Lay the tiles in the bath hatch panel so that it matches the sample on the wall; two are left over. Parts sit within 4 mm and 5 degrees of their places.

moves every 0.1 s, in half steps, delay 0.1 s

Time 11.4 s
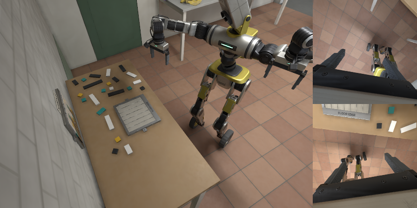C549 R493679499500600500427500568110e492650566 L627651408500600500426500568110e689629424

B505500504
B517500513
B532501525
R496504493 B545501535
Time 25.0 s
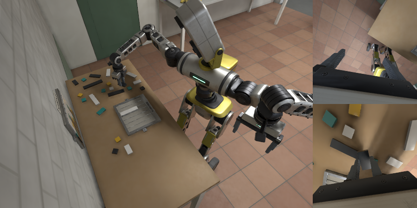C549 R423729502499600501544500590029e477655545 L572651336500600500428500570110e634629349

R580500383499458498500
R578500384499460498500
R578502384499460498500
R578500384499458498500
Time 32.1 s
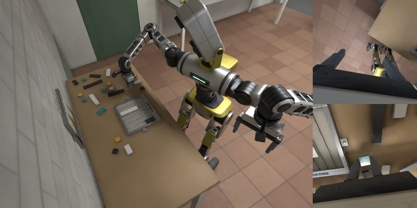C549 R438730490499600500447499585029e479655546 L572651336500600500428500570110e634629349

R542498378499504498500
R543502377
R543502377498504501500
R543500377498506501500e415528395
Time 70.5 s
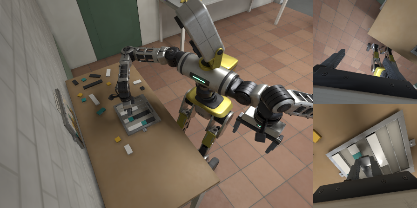C549 R443729439500600499475500597029e444670507 L572651335500600500428500570110e634629349

R535510623502476499500
R534514617502476499500
R532518603500480500500
R523518576500486500500e559464551
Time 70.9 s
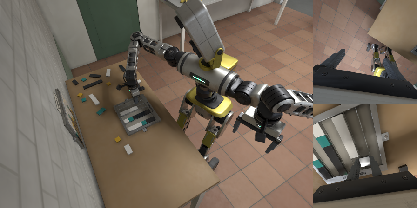C549 R451731464500600500459500591029e459660531 L572651336500600500428500570110e634629349

R513516547502490499500
R504510521
R501504506
hold
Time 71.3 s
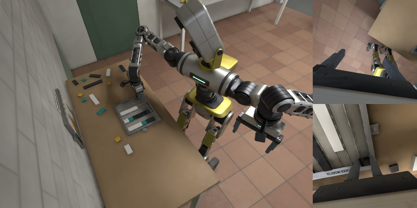C549 R453734473500600500453500588029e467654539 L572651336500600500428500570110e634629349

hold
R500510500
R500518500
R500520500
R500516500
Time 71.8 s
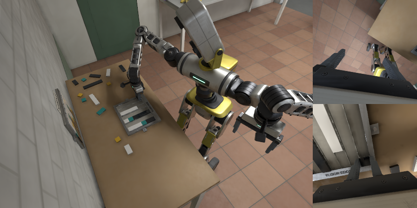C549 R453736473500600500453500588029e467654538 L572651335500600500428500570110e634629349

hold
hold
R500500500
hold
R500500500500500500510
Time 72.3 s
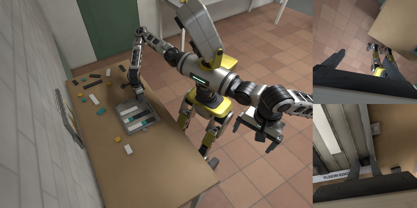C549 R453738473500600500453500588029e466655538 L572651335500600500428500570110e634629349

R500500500500500500509
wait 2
R500498500
R500488500
R496476502500500500508
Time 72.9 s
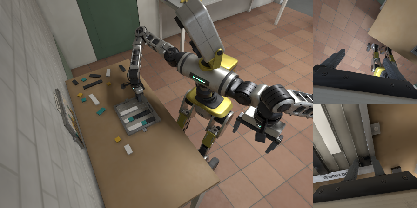C549 R453738473500600500453500588038e466655538 L572651335500600500428500570110e634629349

R487466509
R474464520500496500500
R446472539500492500500
R421482556500488500500
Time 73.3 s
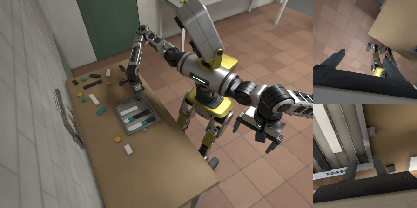C549 R450731475500600500452500588046e469653540 L572651335500600500428500570110e634629349

R405492568500484500500e517496512
R399496576500484500500e512506510
R396498577500484500500e497504499
R394500578500482500500e487508493
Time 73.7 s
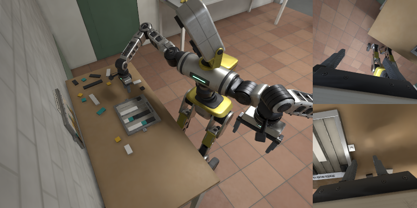C549 R434729487500600500445500583046e473651543 L572650335500600500428500570110e634629349

R394502578501482502500
R396506577501482502500
R402510572501484502500
R413512562501486502500
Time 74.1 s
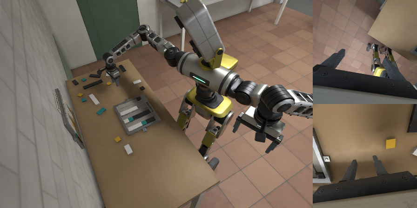C549 R409729506501600500434501575046e469654540 L572651336500600500428500570110e634629349

R436512546501490502500
R461510529501494502500
R481506512
hold
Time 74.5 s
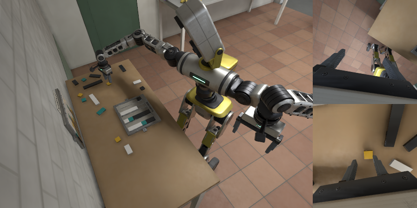C549 R395731516501600499428501570046e462658534 L571651336500600500428500570110e634629349

hold
hold
R497508504501510502500
R496516506502522499500
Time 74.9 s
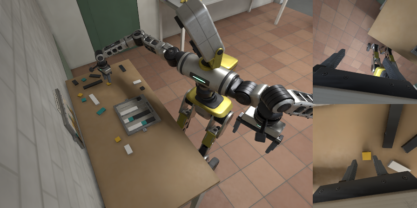C549 R394732517500600500428500569046e461658534 L572651335500600500428500570110e634629349

R496522504502522499500
R497524504500516500500
R499528503500510500500
R501528502500506500500
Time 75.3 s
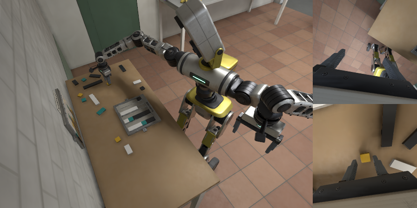C549 R393736518500600500438500579046e460659533 L571651335500600500428500570110e634629349

R499520498
R500510500500500500477
hold
hold
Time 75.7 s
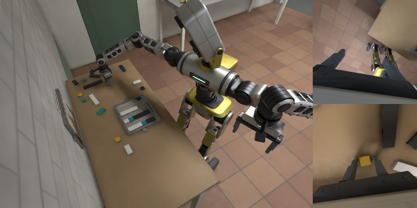C549 R393740518500600500440500580040e459660532 L572651335500600500428500570110e634629349

hold
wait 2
R500488500500500500490
R501474497
R511458490
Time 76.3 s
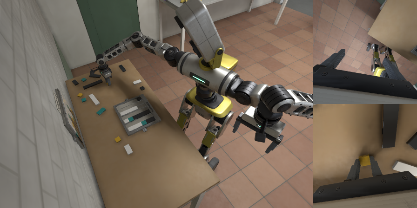C549 R393740518500600500440500580029e459660532 L571651336500600500428500570110e634629349

R525452478500502500500
R548462458500504500500
R569476436500506500500
R584486422500508500500e533484526
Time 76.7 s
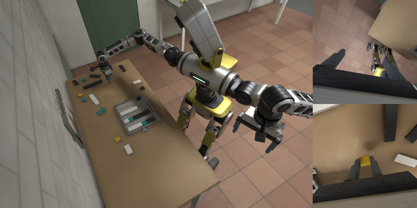C549 R399731513500600500442499581029e464656536 L572651336500600500428500570110e634629349

R592494416499508498500e525492519
R595500414499508498500
R595502414499508498500
R595506414499508498500
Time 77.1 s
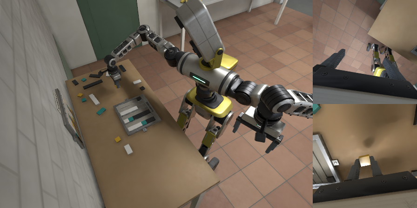C549 R417729495499600501446499584029e470653541 L572651336500600500428500570110e634629349

R595510414499506498500
R589516419499506498500
R577518427499506498500
R556518447499506498500
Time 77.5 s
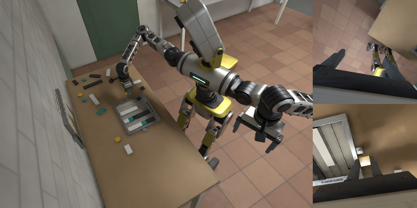C549 R437731477499600501451499587029e467654539 L572651335500600500428500570110e634629349

R536516469
R518510487
hold
hold
